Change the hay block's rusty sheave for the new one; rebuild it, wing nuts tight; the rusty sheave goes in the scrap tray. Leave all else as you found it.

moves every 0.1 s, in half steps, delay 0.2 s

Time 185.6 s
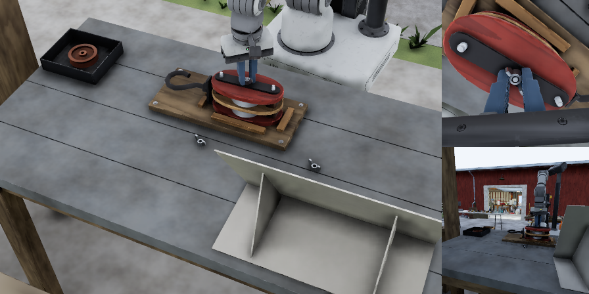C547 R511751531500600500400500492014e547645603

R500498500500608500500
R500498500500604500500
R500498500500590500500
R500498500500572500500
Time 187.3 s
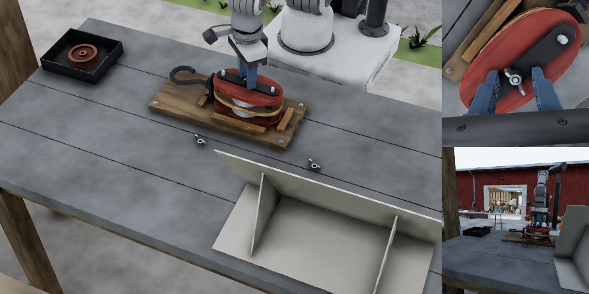C547 R511751531500600500460500592037e547645604

R500486500
R496472499500498500500
R484462488500488500500
R473462476500476500500
R467476472500456500500
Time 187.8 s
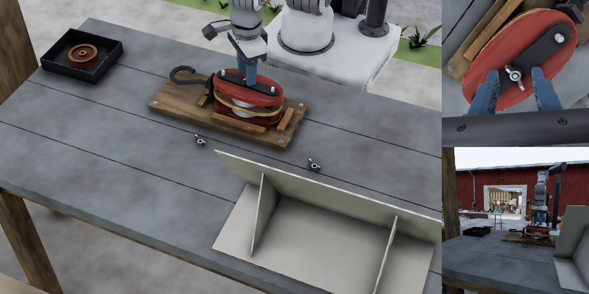C547 R510746530500600500456500590037e548645605

R469490475500436500500
R464496470500428500500
R457500464502428500500
R455506461502428500500
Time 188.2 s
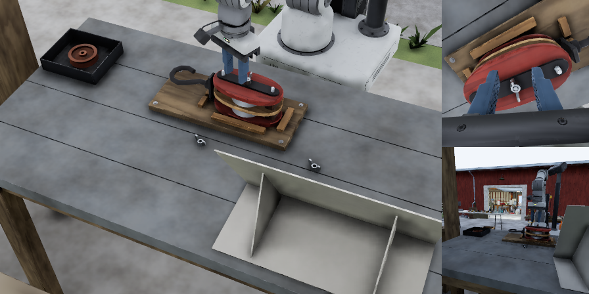C547 R502742524500600499423500564037e544646599

R457510464500428500500
R460512467500428500500
R464516470500428500500
R467522472500428502500
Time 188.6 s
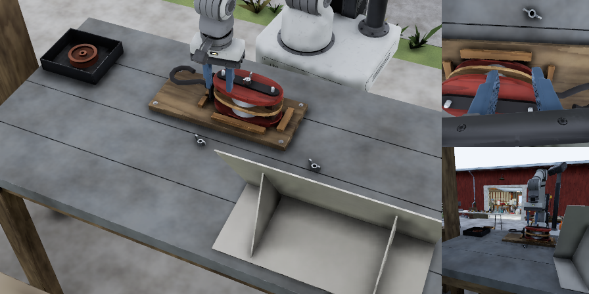C547 R493744517501600500401501515037e537649590

R471528475498428502500
R474536478500428500500
R476544478500428500500
R480552481500428500500
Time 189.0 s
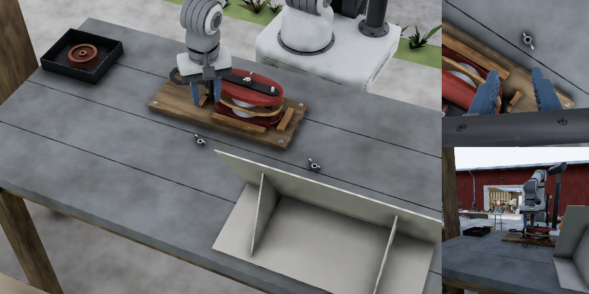C547 R486750511500600500407500462037e532653582

R484556488500428500500
R489558494500430502500
R495558497500434502500
R498544498500450500500
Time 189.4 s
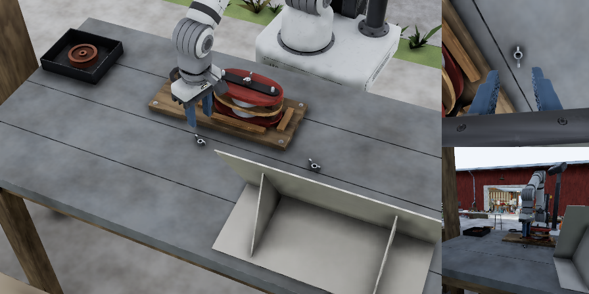C547 R483762508500600500440500420037e526657576

R500530498498470500500
R500514500498488500500
R500504502500496500500
R500500500
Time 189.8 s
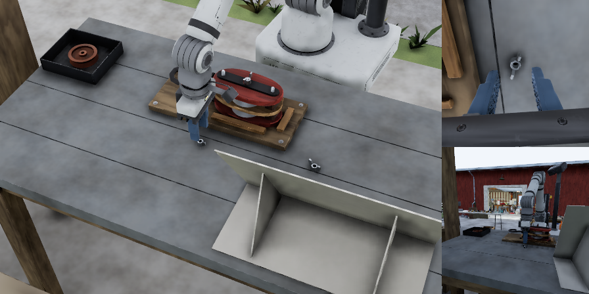C547 R482770508500600500462500407037e525659573

hold
hold
R500508500
R500518500
R500528500
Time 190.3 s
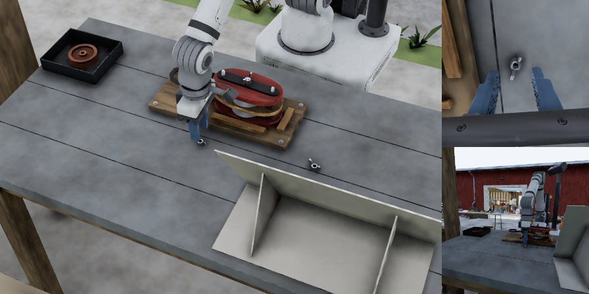C547 R482770508500600500463500407037e524660573

R500534500
R500530500
R500522500
R500510500
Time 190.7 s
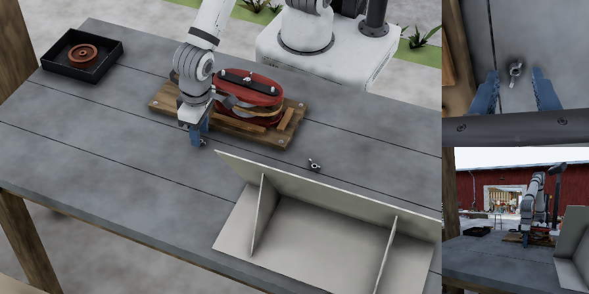C547 R482776508500600500463500407037e523662570

R500504500
hold
R500500500500500500469
hold
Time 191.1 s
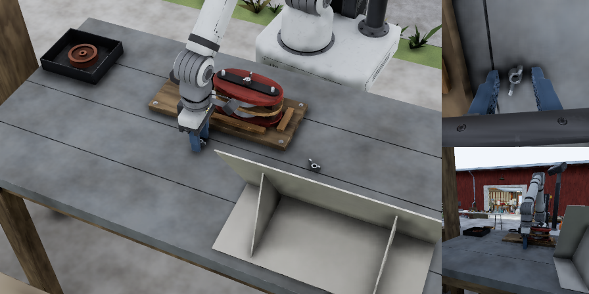C547 R482778507500600500463500407037e522662569

hold
hold
hold
hold
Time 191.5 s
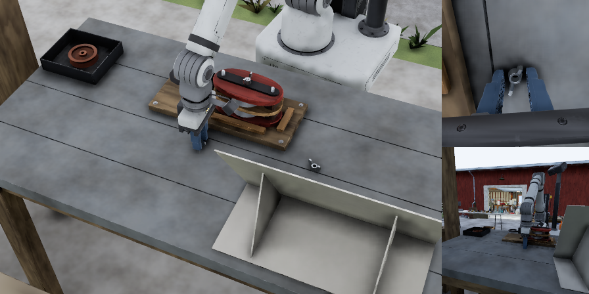C547 R482778507500600500463500407016e522662569

hold
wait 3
R502486500
R502468500
R500444500500496500500
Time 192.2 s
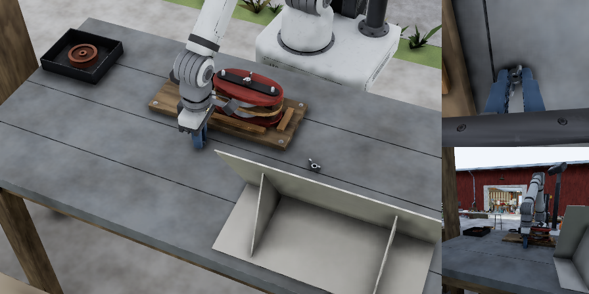C547 R482777507500600500463500407014e522662570

R500428500500494500500
R501418504500492500500
R506416511500490500500
R510418521500488500500
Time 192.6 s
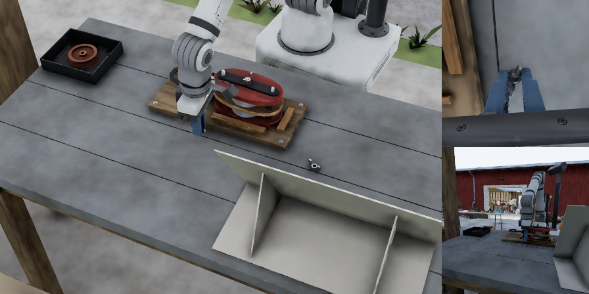C547 R483763508500600500466500406014e526657576

R517424532500488500500
R528434549500486500500
R537446565502484500500
R544464579502486498500
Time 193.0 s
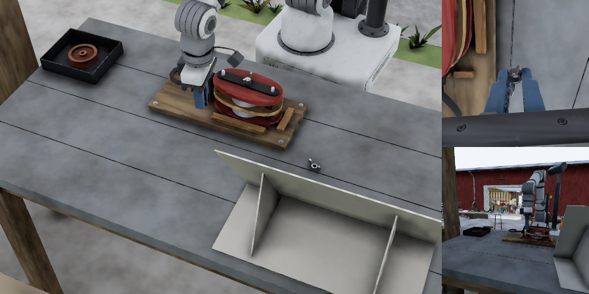C547 R487747515500600499476499403014e534651587

R547482586500488498500
R545500586500488500500
R541512576502488500500
R526522549502490498500
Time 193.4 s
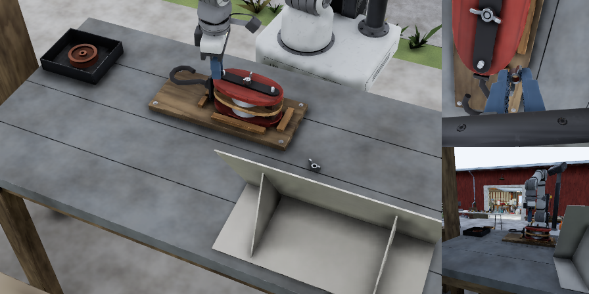C547 R496742532500600499486499401014e544646603

R512524521
R503516505500498500500
R502506500
hold
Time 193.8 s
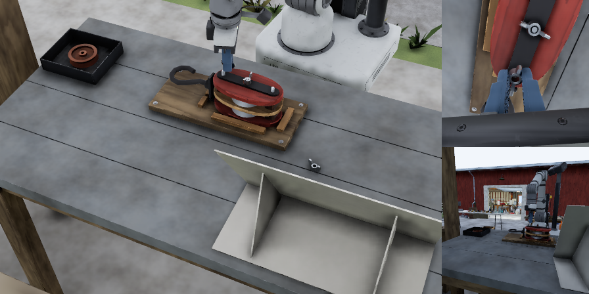C547 R500747539500600500490500400014e547645607

hold
hold
hold
R506500499
R513500499
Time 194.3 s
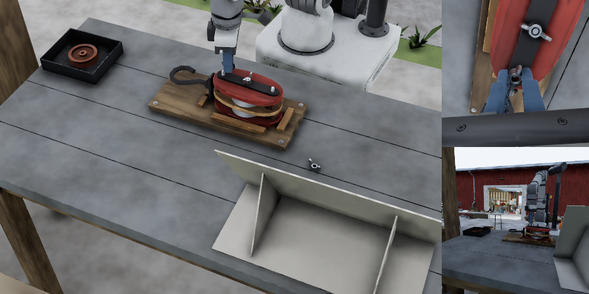C547 R500747539500600500490500400014e547645607

R516498500
R515500499
R511500498
R504500499
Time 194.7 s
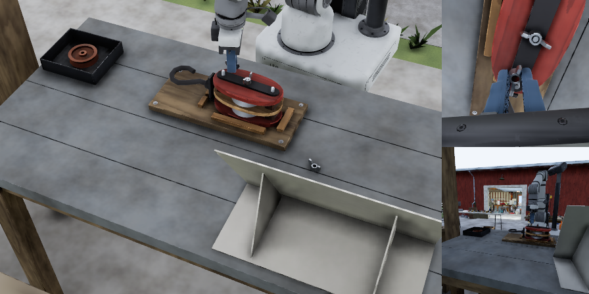C547 R503747539500600500490500400014e548645608

hold
hold
R491500502
R483502502
R477502503
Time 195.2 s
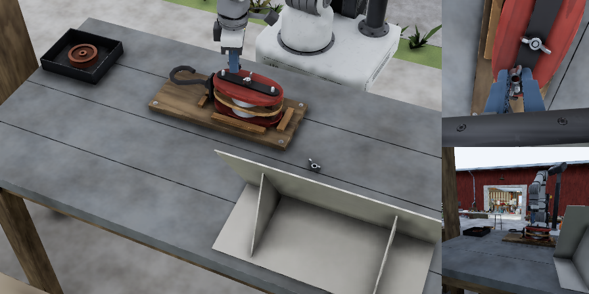C547 R503747539500600500490500400014e548645608

R477502503
R477500503
R482502500
R490506500
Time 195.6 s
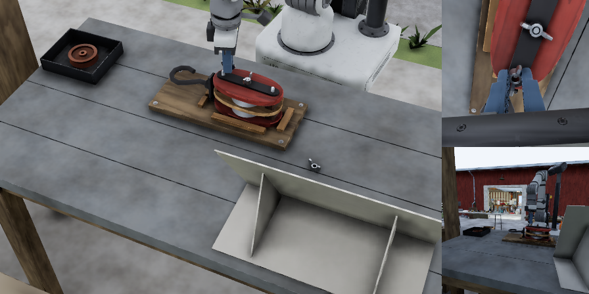C547 R499747539500600500490500400014e546645606

R496512501
R500512502
R500510500
R500506500
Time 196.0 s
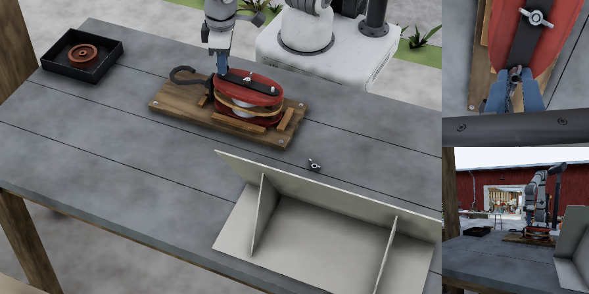C547 R497749539500600500490500400014e545645605

hold
hold
R500504500500544500500
R500504500500582500500
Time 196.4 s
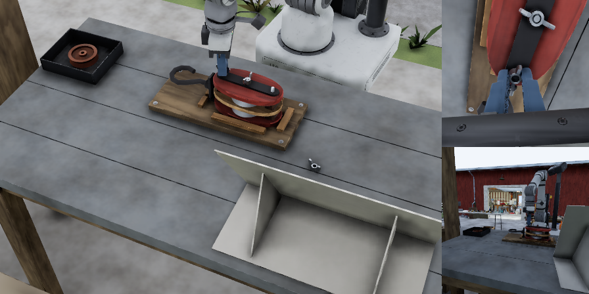C547 R497750539500600500490500400014e545645605

R500502500500562500500
R500502500500524500526
hold
hold
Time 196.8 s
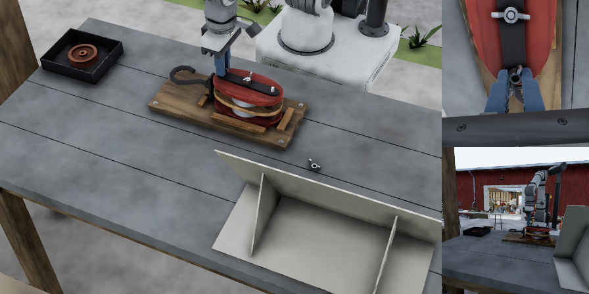C547 R497750539500600500452500412014e545645605

hold
R500498500
hold
R500496500
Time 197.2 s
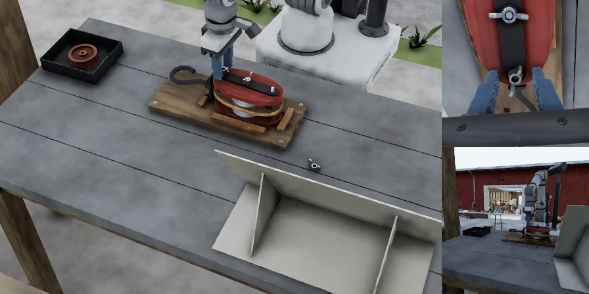C547 R497750539500600500452500412040e545645605

R505488497
R512482492
R519486478
R518494463
